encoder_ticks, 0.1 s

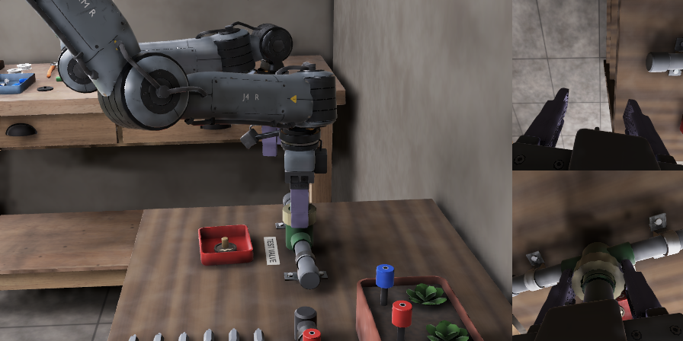R joints 26 -6 -35 61 -65 -79 105, 434 31 72, 0 0 -100, -11 -99 0, 58. L joints -4 3 0 104 18 -100 -29, 403 282 119, 0 0 -100, -20 -98 0, 70. Torso joints 648. Base. Camera 323 -1072 555, 3 94 -34, 100 -4 -2
2341,1982,1650,2738,1312,1151,3240,58,1997,2081,2043,3226,2257,916,1718,70,648,0,0,2048

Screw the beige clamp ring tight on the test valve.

2355,1986,1633,2728,1288,1169,3191,72,1998,2081,2043,3225,2257,916,1718,70,648,0,0,2048
